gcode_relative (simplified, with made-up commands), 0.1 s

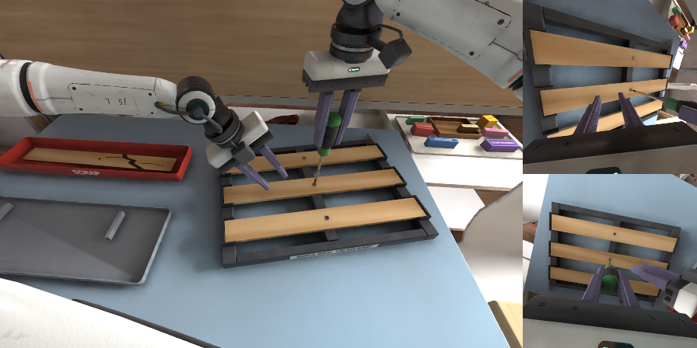R 539 -9 194, 0 -1 -100, -44 90 -1, 29. L 496 91 82, 22 -48 -85, 50 -69 52, 41. Base. Head 16 48. Camera 145 22 498, 64 18 -75, 27 -96 0

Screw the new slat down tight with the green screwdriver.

T1 G91 G1 X0.1 Y-0.2 Z-3.5 A0.5 B0.1 C-0.9 S0.1
